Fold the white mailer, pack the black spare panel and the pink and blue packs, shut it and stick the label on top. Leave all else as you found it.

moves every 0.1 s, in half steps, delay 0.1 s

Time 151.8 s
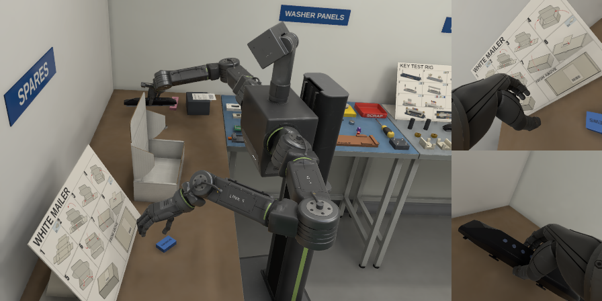C530 R426703703474596510477484596036t513512605i518561605m503561605r490562602l477563592e518655688 L467692467479598497596521516045t513489604i518432605m503432606r489432602l477429591e564649434

R502454501501474503500e529508505
hold
hold
hold
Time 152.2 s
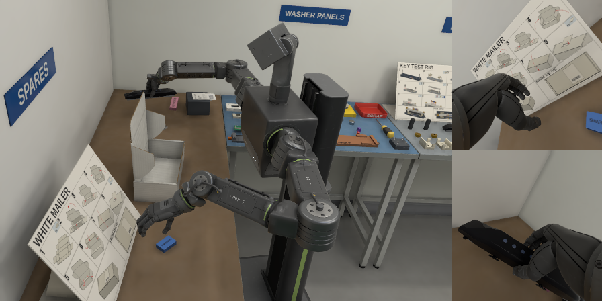C530 R427694703472596505460483590036t513512605i518561605m503561605r490562602l477563592e524656689 L467692467479598497596521516045t513489604i518432605m503432606r489432602l477429591e564650434

hold
R510498455500490500500
R518498409500478500500
R523498372500468500500
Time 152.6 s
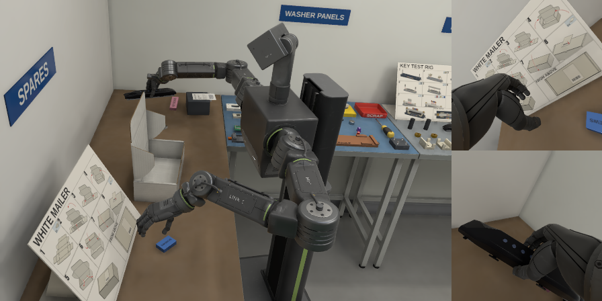C530 R426694703472596505460483590036t513512605i518561605m503561605r490562602l477563592e524656689 L467692467479598497596521516045t513489604i518432605m503432606r489432602l477429591e564650434

R524500362500466500500
R523500359500466500500
R524500357498466499500
R524500357498464499500e484502495
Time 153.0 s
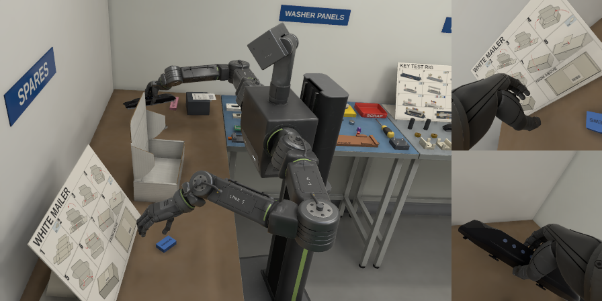C530 R430694680471596501444482581036t513512605i518561605m503561605r490562602l477563592e526657690 L467692467479598497596521516045t513489604i518432605m503432606r489432602l477429591e564650434

R524500366498466499500
R518498404498476499500
R510500446498486499500
hold
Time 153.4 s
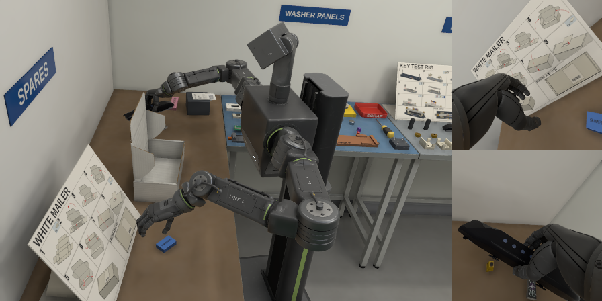C530 R433694658472596495430483569036t513512605i518561605m503561605r490562602l477563592e523656689 L467692467479598497596521516045t513489604i518432605m503432606r489432602l477429591e564650434

Rt501531491r500497500l500498500
hold
hold
B498499496
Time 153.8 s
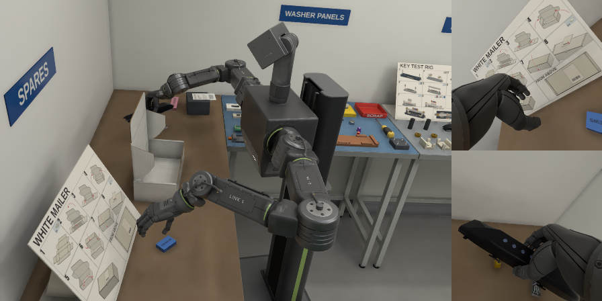C530 R433695656472596494428483567036t513512605i518561605m503561605r490561602l477562592e523656689 L467692467479598497596521516045t513489604i518432605m503432606r489432602l477429591e564650434

B494498484
R503498502 B487496466
B480494449
B475492438
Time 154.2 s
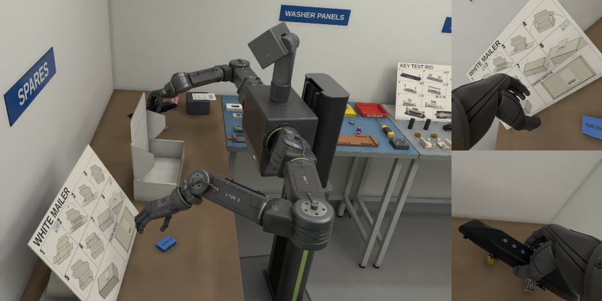C530 R439695662472596496431484570036t513512605i518561605m503561605r490561602l477562592e530656692 L464692472479598498597521512045t513489604i518432605m503432606r489432602l477429591e560650436

B473491432
B473491431
B476492436
L499502497 B480494447
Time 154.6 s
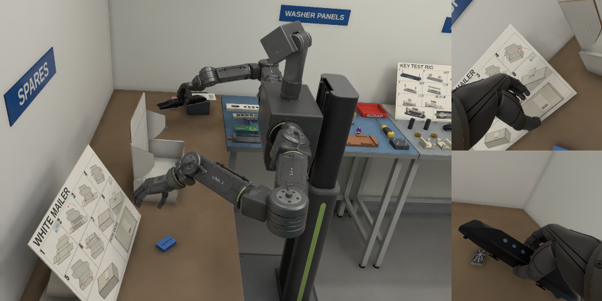C530 R469695690472596500445484582036t513512605i518561605m503561605r490561602l477562592e564656702 L459691499479598501598521494045t513489604i518432605m503432606r489432602l477429591e546650444

B486496462
B492498480
hold
hold
